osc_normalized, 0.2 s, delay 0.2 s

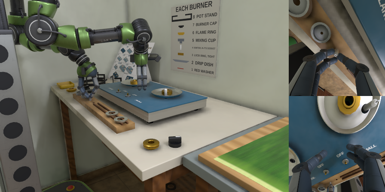R 361 -301 921, 0 1 -100, -64 -77 0, 48, tips 0 -33 145, 12 32 147, -12 32 146. L 210 -105 872, 0 0 -100, 60 -80 0, 0, tips 0 8 145, 12 -13 147, -12 -5 145. Base. Camera -264 -991 1131, 65 71 -27, 73 -69 -3

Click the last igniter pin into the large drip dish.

[0.000, 0.000, 0.000, 0.000, 0.000, 0.000, 0.24, 0.000, 0.000, 0.000, 0.000, 0.000, 0.000, 0.000, 0.000, 0.000, 0.130, -0.032, 0.172, 0.000, 0.001, 0.035, 1.00, 0.000, 0.000, 0.000, 0.000, 0.000, 0.000, 0.000, 0.000, 0.000, 0.000, 0.000, 0.000]
